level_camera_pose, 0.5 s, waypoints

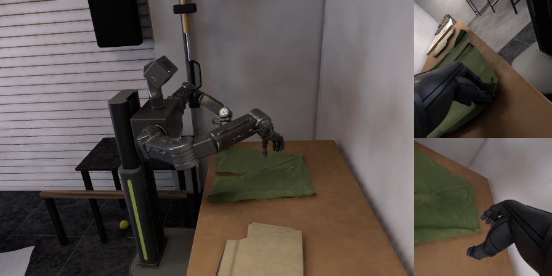R 206 626 1133, 0 100 0, 68 0 73, 59, tips 13 4 105, 18 75 106, 3 75 105, -11 75 103, -24 77 91. L 28 863 1655, -1 100 -4, 14 4 99, 0, tips 11 -34 106, 18 -43 106, 1 -41 106, -11 -39 102, -23 -40 92. Base. Camera 888, -3 43 90, 100 8 0
R552656533500600500568500573059t500500500i500500500m500500500r500500500l500500500 L507716664499600496514504599000t500500500i500500500m500500500r500500500l500500500 B500500500

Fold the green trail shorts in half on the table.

Rl500499500 L509716670499600496514504599000t504470488i498518492m502509495
